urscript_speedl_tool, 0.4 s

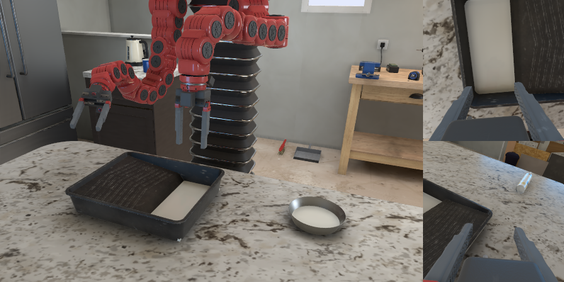R -355 328 910, -3 43 -90, -99 -11 -1, 60. L -50 338 818, -4 99 -10, -92 0 39, 60. Camera 507, 0 38 92, 100 -1 0

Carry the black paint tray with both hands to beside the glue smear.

speedl(in_tool([-0.054, -0.070, 0.084, -0.18, -0.95, 0.48]), a=5) # right
rq_move(115) # right
speedl(in_tool([0.038, -0.068, 0.074, -0.02, 0.21, 0.00]), a=5) # left
rq_move(115) # left
